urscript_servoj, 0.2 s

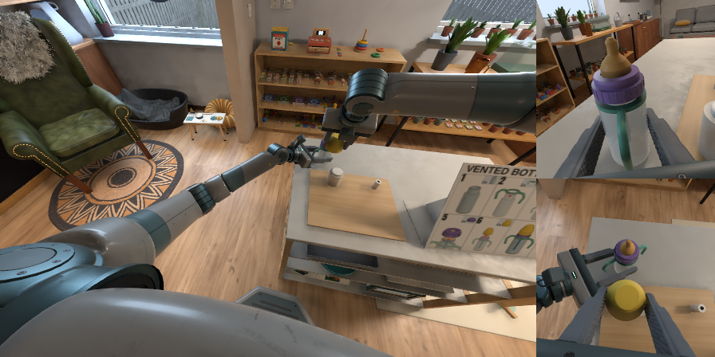R joints 101 28 -99 112 -111 81 87, 653 -83 219, 46 -1 -89, 0 -100 1, 56. L joints 42 15 -50 79 -120 30 -21, 779 -81 54, 56 -75 -34, -80 -60 0, 59. Torso joints 683. Base. Camera 130 19 622, 61 16 -78, 25 -97 0
servoj([1.7601, 0.4825, -1.7243, 1.9600, -1.9292, 1.4158, 1.5255]) # right
rq_move(143) # right
servoj([0.7380, 0.2620, -0.8655, 1.3749, -2.0988, 0.5261, -0.3668]) # left
rq_move(138) # left
set_torso([0.683])
set_base([0.000, 0.000, 0.0000])

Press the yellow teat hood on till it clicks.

servoj([1.7416, 0.4886, -1.7042, 1.7385, -1.8703, 1.2535, 1.1198]) # right
rq_move(163) # right
servoj([0.7388, 0.2619, -0.8659, 1.3743, -2.0978, 0.5272, -0.3669]) # left
rq_move(157) # left
set_base([0.000, 0.000, 0.0002])
